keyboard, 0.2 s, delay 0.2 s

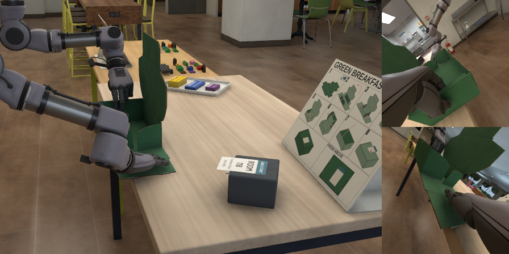R -137 580 1083, 10 97 22, 38 -24 89, 30, tips 55 104 74, 30 143 98, 5 154 101, -20 144 98, -44 123 85. L -244 487 1466, 3 100 -8, -32 9 94, 3, tips 14 -38 123, 21 -56 123, 5 -56 123, -12 -43 55, -28 -41 51. Base. Camera 1345, 0 35 94, 100 -1 0

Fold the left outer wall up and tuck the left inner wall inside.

R> x15 middle 0 -1 1 ring 0 0 -1 L> f5 i1 x3
